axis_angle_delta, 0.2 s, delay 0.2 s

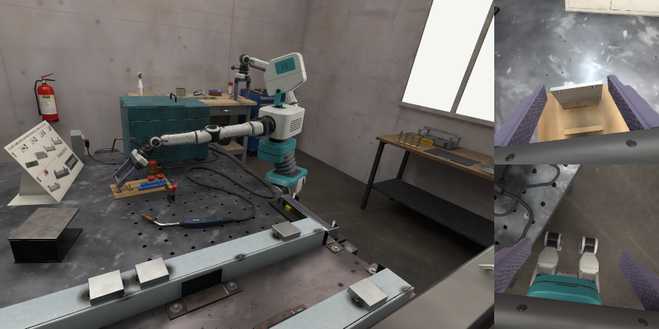R 373 -4 383, 0 0 -100, 0 -100 0, 128. L 407 951 64, 27 67 -69, 92 -38 -1, 89. Base. Camera -735 1643 719, 48 -79 -39, -83 -55 10

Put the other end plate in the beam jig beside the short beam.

right position: 0.0 0.0 0.0
left position: 0.0 0.0 0.0; rotation: -0.51 0.70 0.50 0.1; gripper: 5.4
base: 0.0 0.0 0.0
